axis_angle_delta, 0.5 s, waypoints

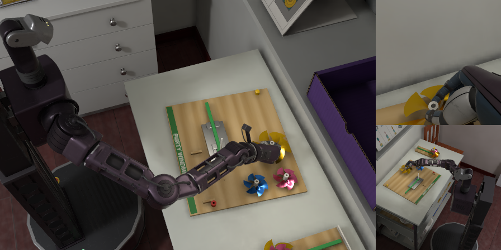R 666 -364 69, 55 49 -68, 67 -75 0, 4, tips 13 27 105, 14 50 105, 5 37 59, -9 34 53, -18 33 47. Base. Camera 75 -879 1358, 25 47 -85, 88 -47 -1

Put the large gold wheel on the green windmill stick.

position: -5.8 2.7 7.5; rotation: 0.69 0.72 0.11 0.1; gripper: 0.1; thumb: 0.1 0.5 -0.2; index: 0.0 -0.4 -0.1; middle: 0.0 0.0 -0.2; ring: 0.0 0.1 -0.2; little: 0.0 0.1 -0.1
base: 0.0 0.0 0.0
